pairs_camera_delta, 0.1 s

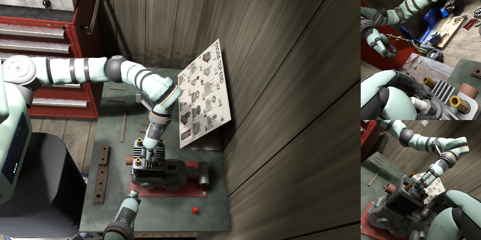R -132 239 678, -6 33 94, 37 -87 33, 14, tips 14 20 91, 14 58 92, 6 36 62. L -96 93 798, -13 50 85, 22 -83 52, 31, tips 13 -17 104, 20 -61 105, 5 -62 105. Base. Camera 1797, 13 -51 -85

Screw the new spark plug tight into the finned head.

R: position x=-1 y=-1 z=+0 rotation rx=-0.1 ry=+0.0 rz=+0.0 grip=-1 thumb thumb_x=+0 thumb_y=+0 thumb_z=+0 index index_x=+0 index_y=+0 index_z=+0 middle middle_x=+0 middle_y=+0 middle_z=+0 | L: position x=+0 y=-3 z=-5 rotation rx=+3.3 ry=-14.8 rz=-24.8 grip=+1 thumb thumb_x=+0 thumb_y=+0 thumb_z=+0 index index_x=+0 index_y=+0 index_z=+0 middle middle_x=+0 middle_y=+0 middle_z=+0 | base forward=+0 left=+0 turn_left=+0.0
